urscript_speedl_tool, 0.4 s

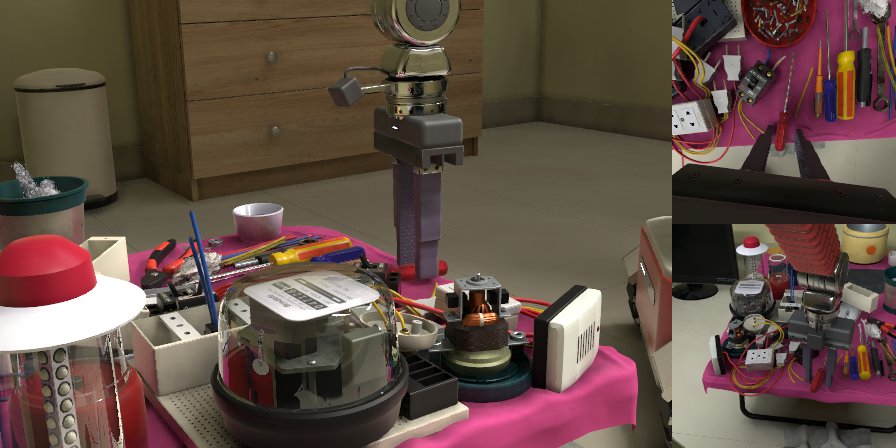R 81 288 854, 1 100 0, -33 0 94, 38. Camera 307, -1 27 96, 100 3 0

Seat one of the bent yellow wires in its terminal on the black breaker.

speedl(in_tool([-0.002, -0.013, -0.078, 0.01, -0.01, 0.78]), a=5)
rq_move(179)
